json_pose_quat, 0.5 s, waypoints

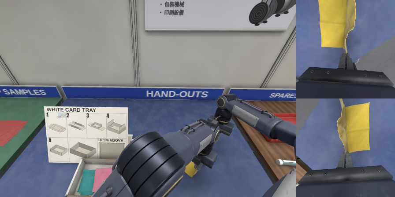R 499 -346 905, -21 6 -98, 68 73 -9, 2. L 360 -218 908, -6 -7 -100, -67 -73 9, 1. Base. Camera 59 -3 1511, 80 0 -61, 0 -100 0
{"right": {"position": [0.499, -0.346, 0.905], "rotation": [0.108, -0.368, -0.923, 0.008], "gripper": 0.002}, "left": {"position": [0.360, -0.218, 0.908], "rotation": [0.044, 0.931, -0.363, -0.017], "gripper": 0.001}, "base": [0.000, 0.000, 0.000]}

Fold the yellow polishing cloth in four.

{"right": {"position": [0.513, -0.332, 0.896], "rotation": [0.116, -0.375, -0.918, 0.052], "gripper": 0.000}, "left": {"position": [0.376, -0.201, 0.899], "rotation": [0.086, 0.926, -0.365, -0.035], "gripper": 0.000}}
